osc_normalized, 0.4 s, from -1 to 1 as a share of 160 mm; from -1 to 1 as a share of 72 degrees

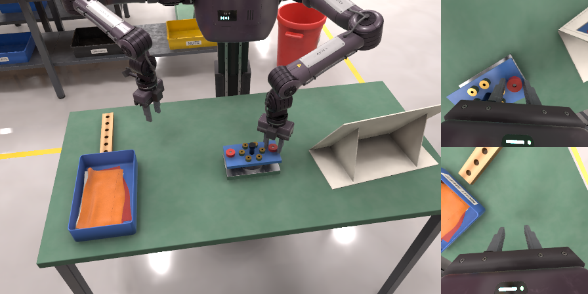R 322 -306 1020, 0 1 -100, -87 49 1, 42. L 435 111 948, -1 0 -100, 49 87 0, 39. Base. Camera 1329 -88 1872, -70 1 -72, 3 100 -1

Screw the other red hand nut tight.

[0.000, 0.000, 0.000, 0.000, 0.000, 0.000, 0.24, -0.001, 0.001, 0.003, 0.001, 0.001, -0.004, 1.00, 0.000, 0.000, 0.000]
